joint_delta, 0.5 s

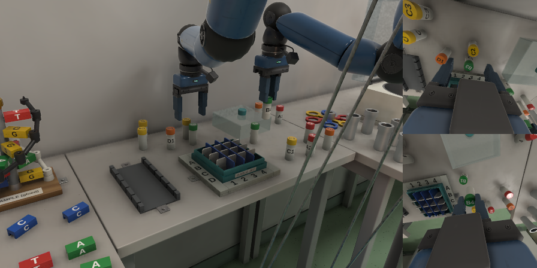R joints -12 0 108 -1 -108 12, 426 -146 162, 0 -1 -100, 0 -100 1, 25. L joints -20 26 61 0 -88 19, 558 44 99, 0 0 -100, -1 -100 0, 75. Torso joints 819. Base. Camera -217 525 452, 75 -51 -42, -55 -84 3

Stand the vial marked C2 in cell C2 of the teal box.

R301516474505509701475 L506567373499563495500 B500500500
